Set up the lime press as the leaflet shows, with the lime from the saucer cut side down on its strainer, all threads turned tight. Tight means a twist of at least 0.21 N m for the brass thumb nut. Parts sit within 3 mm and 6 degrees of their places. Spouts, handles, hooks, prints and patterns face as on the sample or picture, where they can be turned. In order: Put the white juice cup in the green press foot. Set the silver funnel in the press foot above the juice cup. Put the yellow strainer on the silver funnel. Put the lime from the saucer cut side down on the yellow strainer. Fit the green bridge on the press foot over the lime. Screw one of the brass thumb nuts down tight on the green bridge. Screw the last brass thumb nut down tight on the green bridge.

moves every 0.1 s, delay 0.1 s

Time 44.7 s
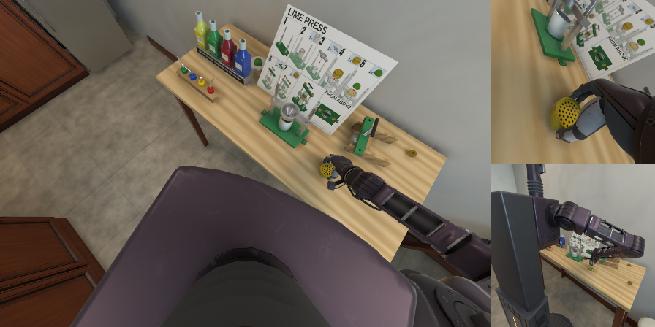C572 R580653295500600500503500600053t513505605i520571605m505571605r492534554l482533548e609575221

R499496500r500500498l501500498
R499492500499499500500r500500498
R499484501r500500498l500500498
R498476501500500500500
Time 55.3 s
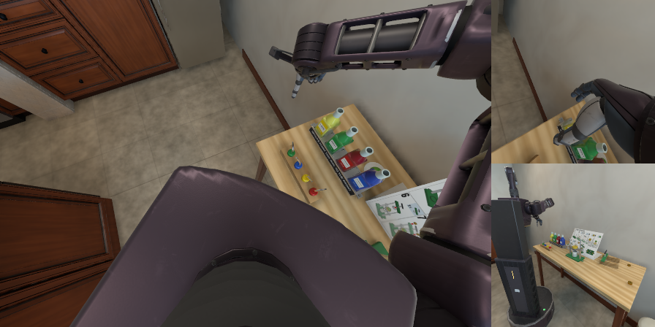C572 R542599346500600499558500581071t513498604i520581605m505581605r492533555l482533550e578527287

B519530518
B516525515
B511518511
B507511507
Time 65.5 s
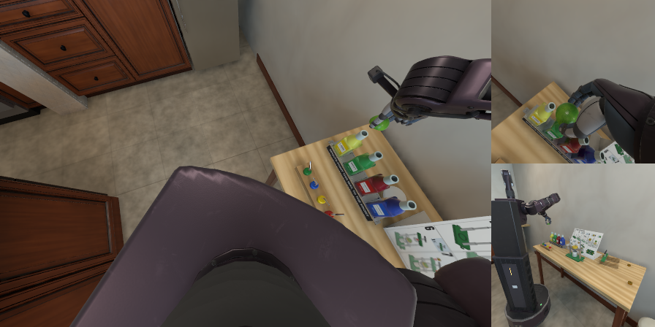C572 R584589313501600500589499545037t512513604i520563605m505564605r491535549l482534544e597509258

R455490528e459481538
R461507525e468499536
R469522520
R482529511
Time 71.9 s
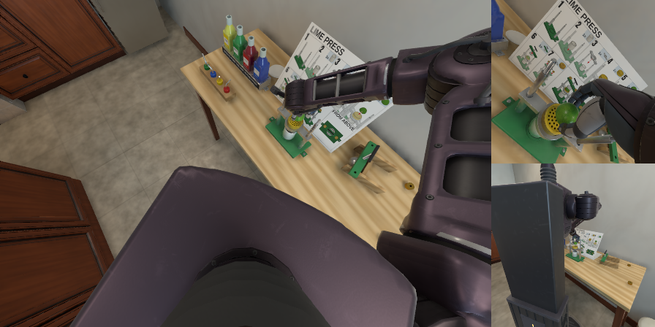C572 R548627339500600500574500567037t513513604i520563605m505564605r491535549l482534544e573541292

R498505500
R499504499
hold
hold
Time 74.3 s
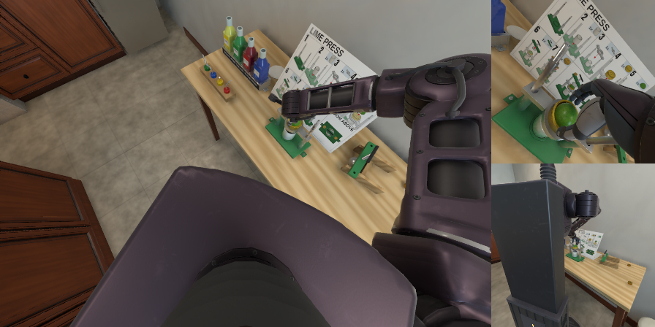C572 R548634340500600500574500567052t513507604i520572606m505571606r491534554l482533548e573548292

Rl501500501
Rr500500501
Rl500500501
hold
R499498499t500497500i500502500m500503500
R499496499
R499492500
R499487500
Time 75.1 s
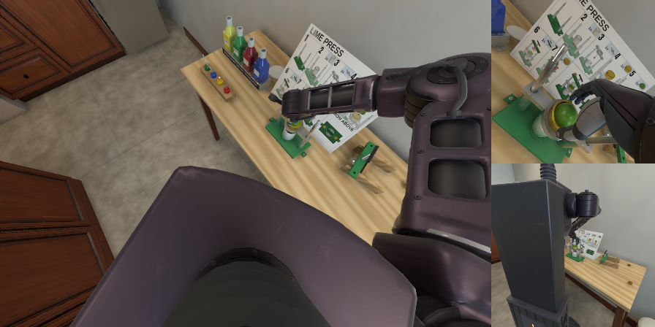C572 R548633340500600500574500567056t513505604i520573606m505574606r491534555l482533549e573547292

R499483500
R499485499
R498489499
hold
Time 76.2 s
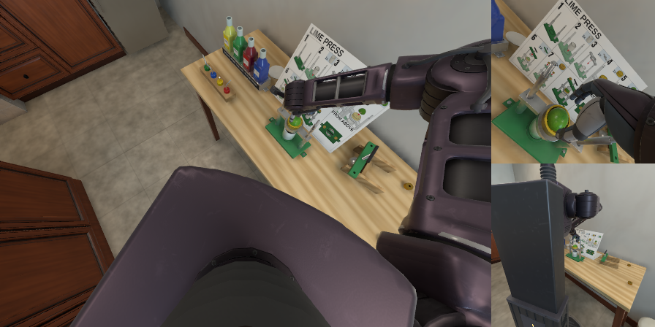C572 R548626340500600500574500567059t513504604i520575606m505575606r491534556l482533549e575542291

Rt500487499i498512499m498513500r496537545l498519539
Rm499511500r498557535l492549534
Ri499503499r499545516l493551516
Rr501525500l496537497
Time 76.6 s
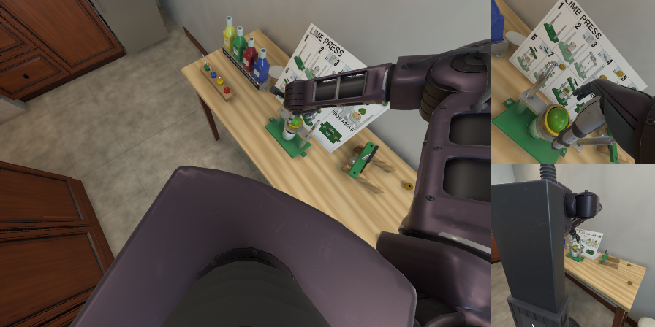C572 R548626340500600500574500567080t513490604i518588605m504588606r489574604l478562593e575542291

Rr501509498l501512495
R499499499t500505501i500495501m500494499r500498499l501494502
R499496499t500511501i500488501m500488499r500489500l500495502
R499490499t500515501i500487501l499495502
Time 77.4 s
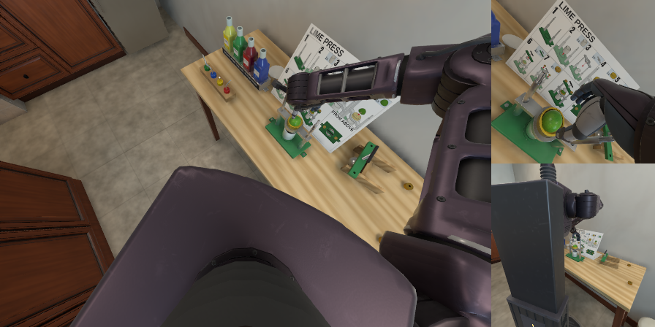C572 R549618339500600499577501563059t513504605i518576606m504575605r490574603l477573592e577536289

R524473488499517502500t500507500i500496500m500498500e508470488
R530480486498518502500t500501500i500497500m500496501e512477486
R534488484498519502500t500503500i500498500m500498500l499502499e512481486
R535494483499520502500t500507500i500496500m500497500e512484486
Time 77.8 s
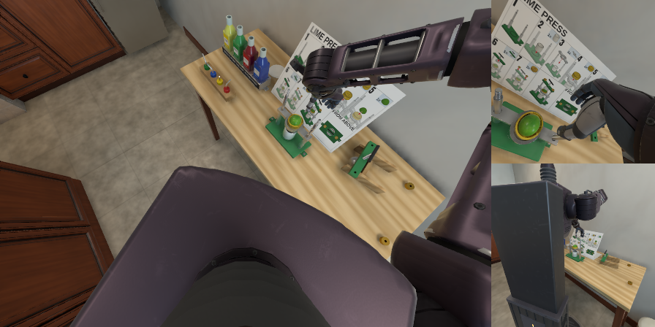C572 R560607334496600498590504543050t513509605i518572606m504573605r490571603l478570593e582524284

R535499482499519502500t500499500i500499500e510487488
R535503483499519503500e512491487
R535505483499519503500
R535507483499519502500
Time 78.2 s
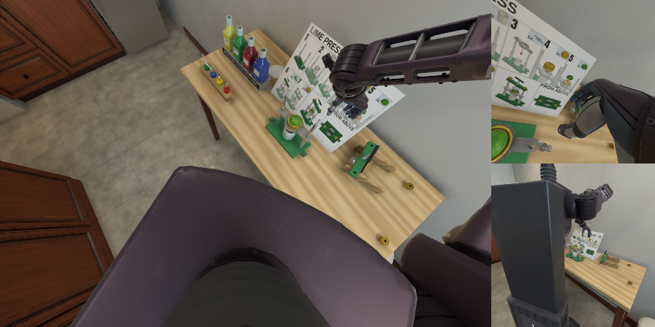C572 R576607327491600499598509515048t513510605i518570605m503571605r490571603l478570593e587521278

R535508483500520502500
R534508483500520502500
R534509482500519502500
R534510483500519502500
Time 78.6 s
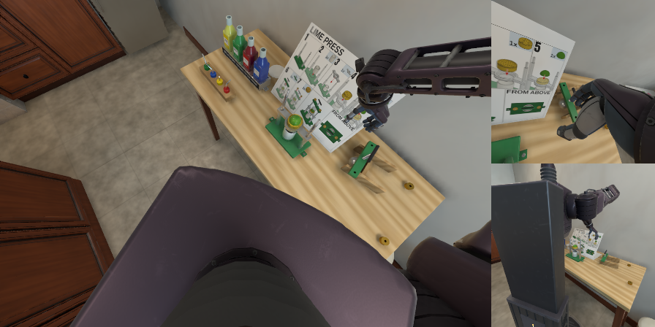C572 R591611320488599502598512487049t513509605i518570605m503571605r490571603l478570593e595524272

R533511483501519502500
R533513483501519502500
R532516484501519502500
R531519484501519502500
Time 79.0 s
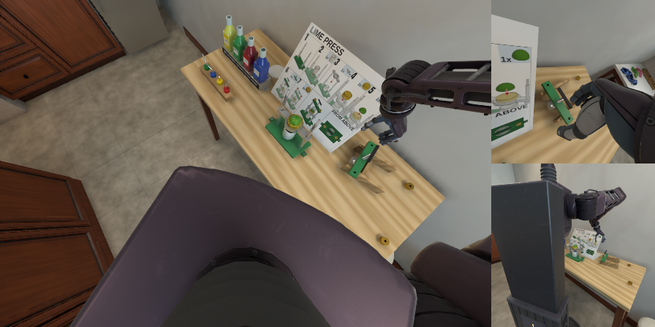C572 R605616313485599507590516460049t513509605i518570605m503571605r490571603l478570593e601530266

R528523485501518502500
R524527487501515502500
R517529491501510501500e505525496
R510526494501505500500e504525497
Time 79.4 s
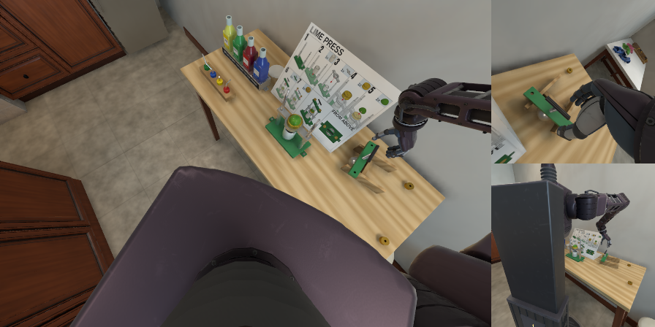C572 R617627308484598511578520440049t513509605i518570605m503571605r490571603l478570593e604539263

R504520497e502519498
R501512499e500511501
R499506500e499505501
R498502500e500503500
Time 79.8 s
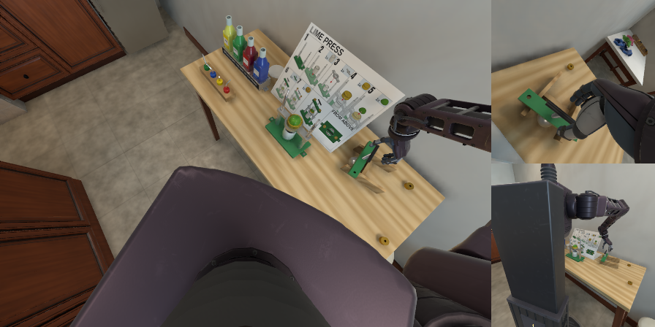C572 R619634307484598512576520438049t513509605i518570605m503571605r490571603l478570593e604545263

hold
hold
hold
R499508499t500504500i500495500m500495500r500495500l499501499
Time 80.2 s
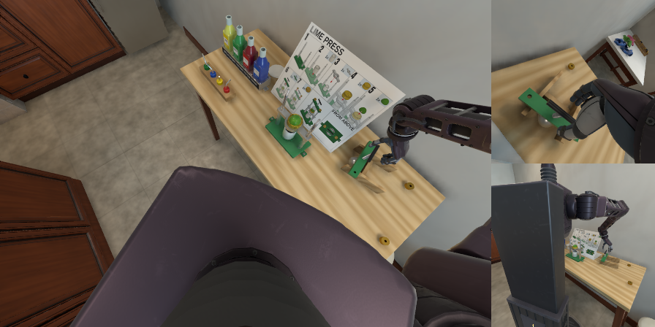C572 R619635307484598512576520438049t513509605i518570605m503571605r490571603l478570593e604545263

R499517499l499501499
R499521500t500504500r500495500l499501499e498520501
R499522500t500504500m500499500l500499498e497521502
R499523499500501499500t500502500m500499500l500503498e496521501
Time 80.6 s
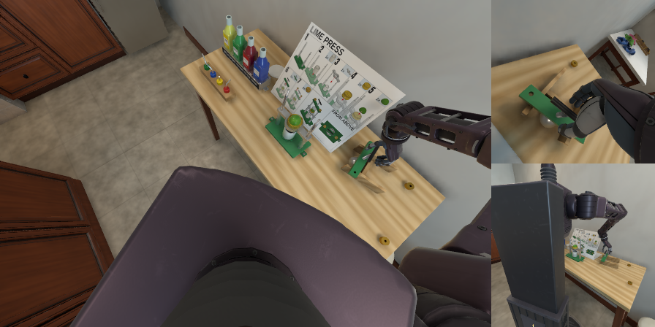C572 R619643307484598512576520438040t513513605i518565605m504566605r490566603l477568594e603552264

R499523499t500504500i500497500m500499500l500499498e495522503
R499520500t499500500i500499500l499501499e496521499
R499517500l500499500
R499514499t500498500i500501500
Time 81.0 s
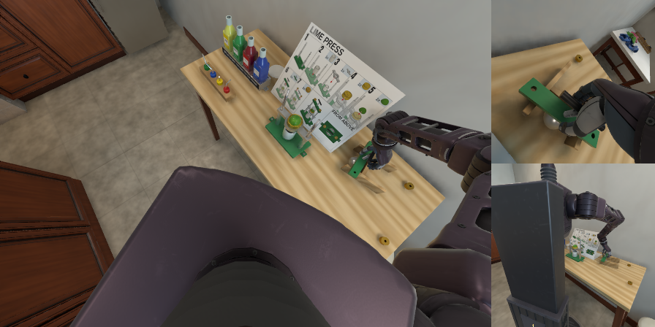C572 R619652307485598512576519438037t513515605i518564605m504565605r490566603l477568592e601561265

R498511499
R498506500
hold
hold
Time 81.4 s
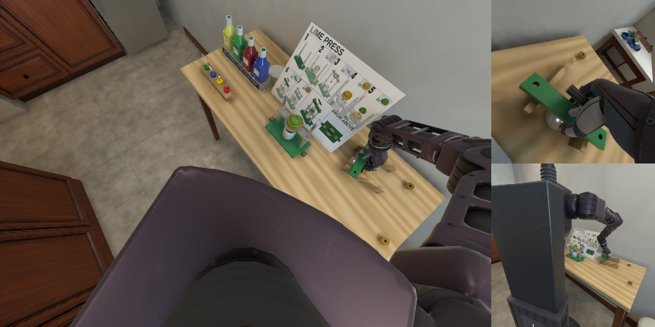C572 R619655307485598512576519438039t513513605i518565605m504565605r490566603l477568592e600563265

hold
Ri500495500m500495500r500494500l500496500
hold
Ri500494500m500495500r500494499l500496500
Ri500499500m500495500r500494499l500496500
Rm500495500r500494500l500496500
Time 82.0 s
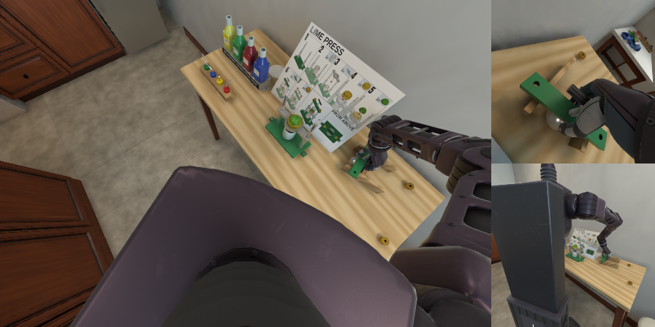C572 R619655307485598512576519438035t513513605i518560606m504561605r490560602l477563592e600563265

Rt500507499i500496499m500499499r500497500l500493500
Rt501520496i500489497m500497498
Rt502530491i500484495m500494497r500496499
R499498499t503530490i499483495m500492498r500495498
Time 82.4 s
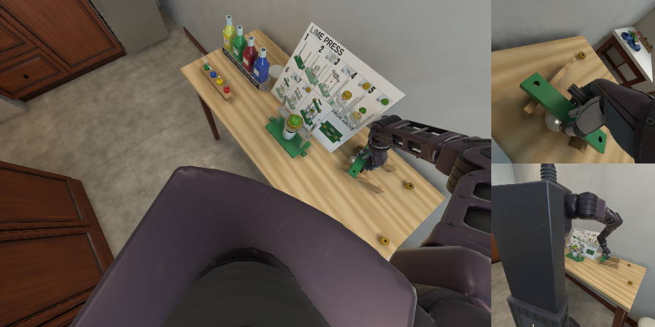C572 R619655307485598512576519438028t513517604i518558605m504558605r489557602l477557592e600563265

R499494499t503530489i499482494m500491497r500494498l500498500
R499487499i499481494m500491497l500498500
R499478500500499500500t501529489l500498500
R498469500500498500500m501491497
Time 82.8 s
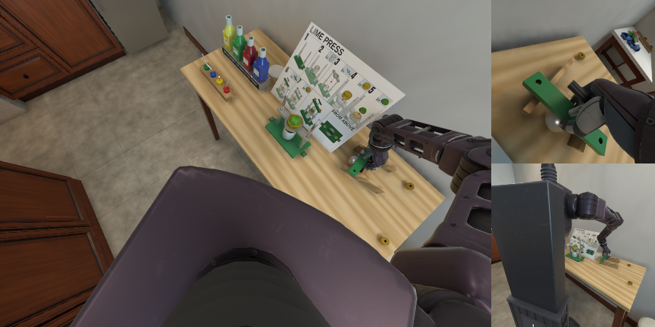C572 R619652307485598512576519438026t515519604i517558605m503558605r489556602l477555592e601560264

R497459501500496500500
R496453501500492500500
R494449502500487500500
R491448504500483500500
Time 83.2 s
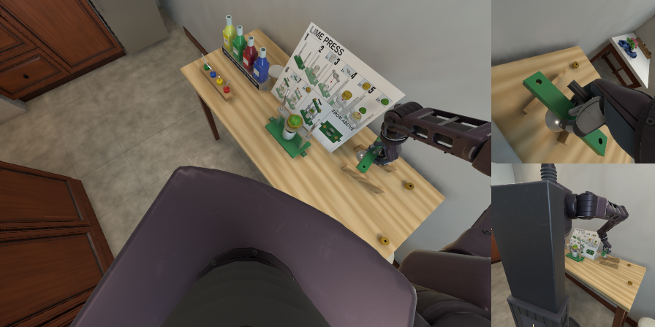C572 R618635307484598511581519445026t514519604i517558605m504558605r489556602l477554592e606547259

R488448505499482499500
R484449507499481499500e500462494
R480452509500481499500t499529489e496461498
R475454511500482499500e494465500
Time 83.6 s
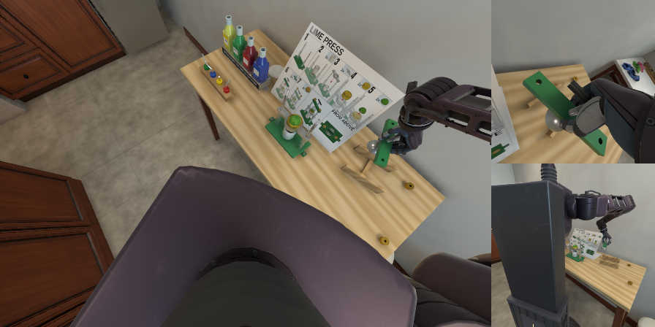C572 R613615310483598506593518468026t514519604i517558605m504558605r489556602l477554592e607532256

R471459512499482500500e490467504
R466463515499481500500e487469508
R462470517500481499500e486476511
R458476519500482499500e481477517
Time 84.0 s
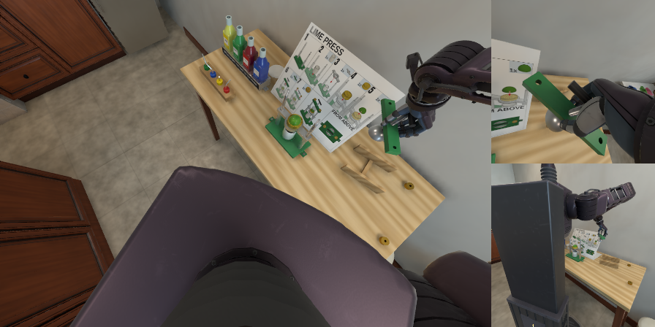C572 R601599315483599501598517495026t514519604i517558605m504558605r489556602l477554592e602520259

R455483520500482500500e479480520
R453488521500482500500e479486521
R453491521500482499500
R453494521501481499500t498529489r501495499
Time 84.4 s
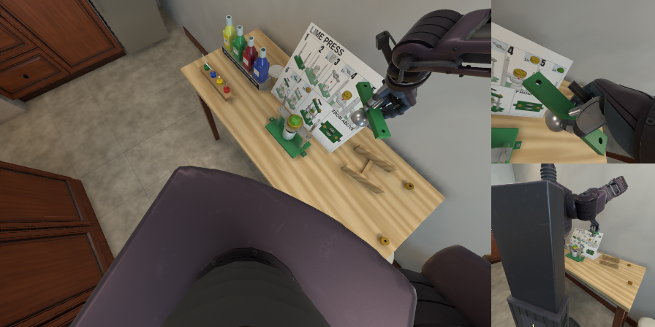C572 R582593324484599496597516521026t514519604i517558605m504558605r489556602l477554592e593514268

R453496520501481500500
R452499520500482500500l500498499
R452503521500482499500
R455511520501484499500
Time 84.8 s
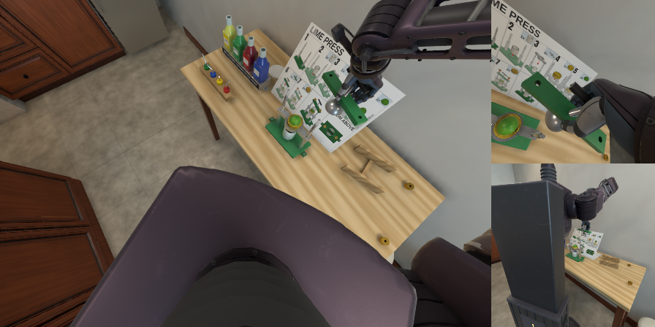C572 R563592332487599492588515546026t512519604i517558605m504558605r489557602l477553591e583514278

R462519517501488500500
R472525512501493501500
R483527506
R492523502500499500500
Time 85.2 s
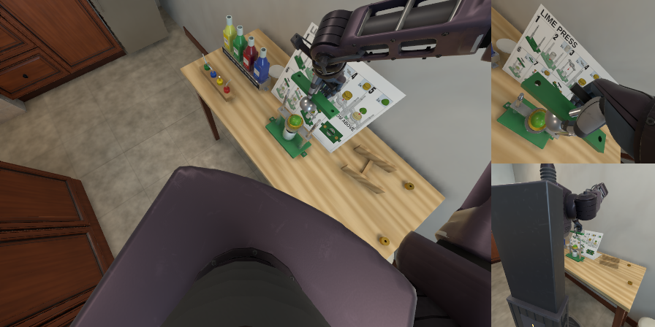C572 R549601339488599491580515559026t512519604i517558605m504558605r489557602l477553591e576522286

R496515500
R498508499
R499503499
Rt501529489r501493498l500500501
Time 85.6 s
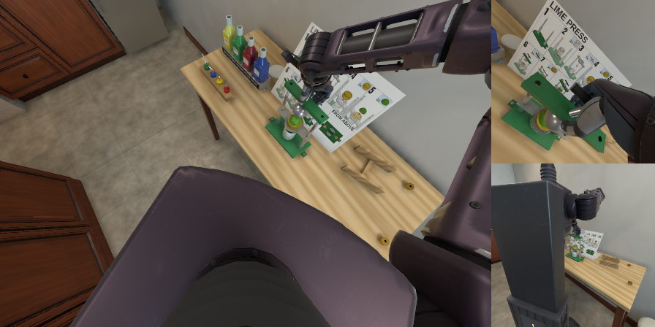C572 R548608339488599491579515559026t512519604i517558605m504558605r489557602l477553591e575525288

R499499500
R499499499
hold
R499498499m500491497l499502500
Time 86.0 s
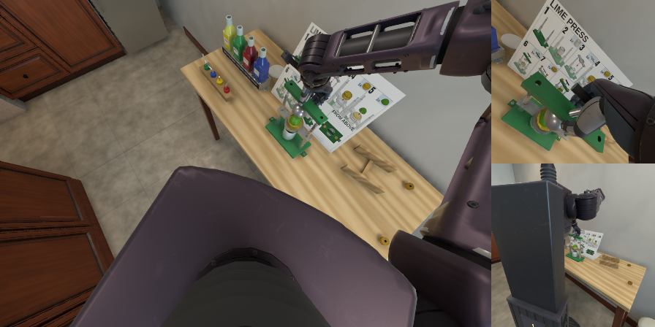C572 R548608339488599491579515559026t512519604i517558605m504558605r490557602l477552592e575525288

hold
hold
R499498500500499498500t502529489l500499500
R498499501500497496500
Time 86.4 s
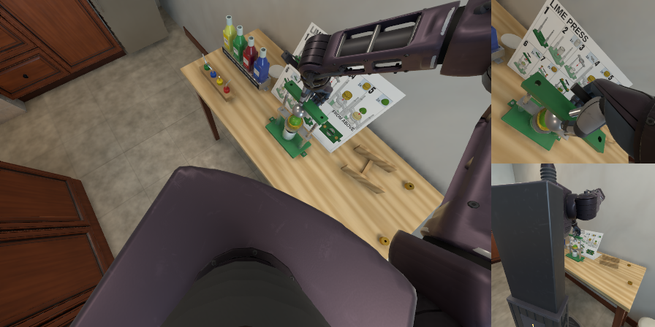C572 R548608339489599491579514560026t512519604i517558605m503558605r490557602l476554592e575525288

R498500501500497496500
R499501501
R499502500500500499500
R499503499
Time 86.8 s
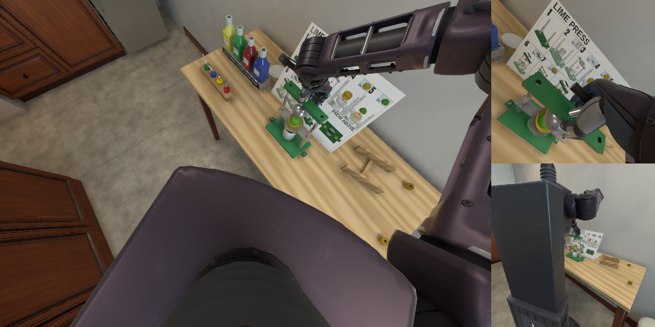C572 R548609340493599490578511562026t513518604i517558605m503558605r490556602l476553592e574526289

R499504499
R499504499
R498505499
R498505499
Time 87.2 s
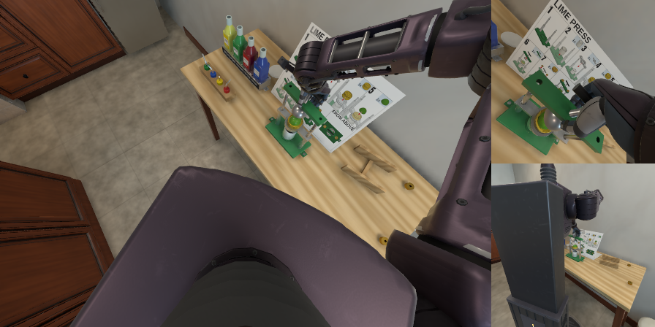C572 R548611340493599491578511562026t512518604i517558605m503558605r490556602l476553592e573527290

R498505499
R499505500
R499504499
R499504499
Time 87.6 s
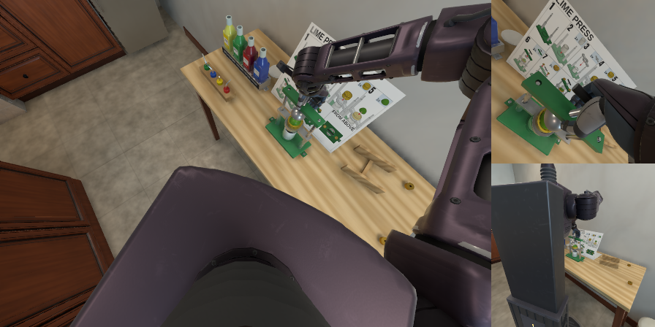C572 R548614340493599491578511562026t512518604i517557605m503557605r490556602l476553592e573529290

R499504499
R499504499
R499504499
R498503500
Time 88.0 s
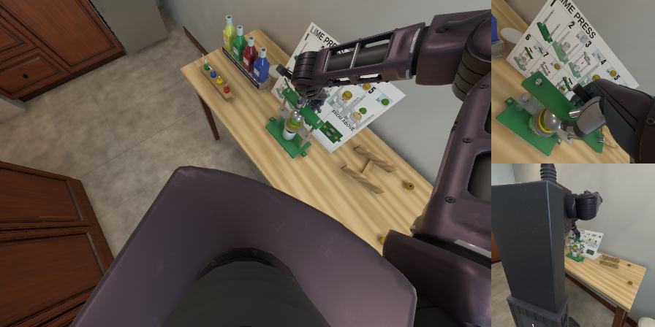C572 R548616340493599490578511562026t512518604i517557605m503557605r490556602l476553592e573531290

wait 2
R499499499t502529490i500482494m500492497l501501500
R499500499t501514497i500491498m500496499r500497499
Rt500499500i500501500m500501500r500501500l499500500
Rt500498500i500502500m500503500r500503500l499502500
Rt500496500i500504500m500505500r500505500l499504500
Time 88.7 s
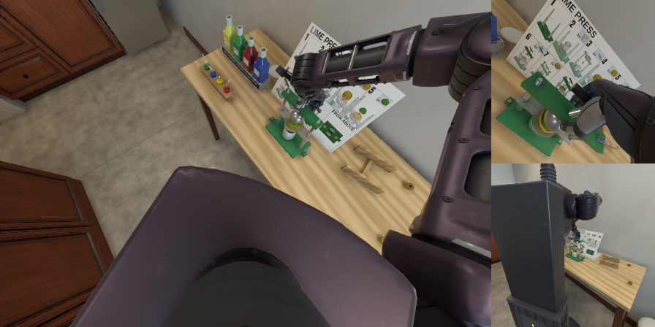C572 R548617340493599491578511562029t512516604i517559605m503558605r490557602l476553592e573531291

Rt500490500i500511500m500512500r500511500l500515500
Rt500487500i500516500m500514500r500514500l500520500
Rt500491500i500511500m500510500r500512500l501514500
Rt500496500m500505500
